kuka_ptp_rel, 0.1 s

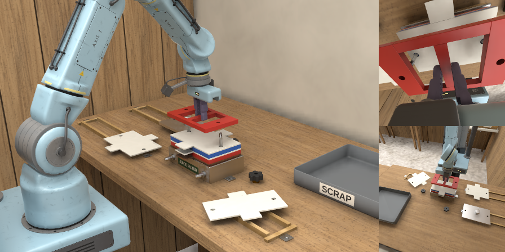R joints -4 26 6 111 -17 49 0, 517 74 156, 1 0 -100, 0 -100 0, 15. Torso joints 522. Base. Camera -273 -1059 634, 52 78 -35, 82 -57 -5

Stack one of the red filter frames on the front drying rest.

PTP_REL {A1 -2.48, A2 -0.52, A3 0.22, A4 0.23, A5 -0.10, A6 0.33, A7 2.60}
GRIP(0.0)
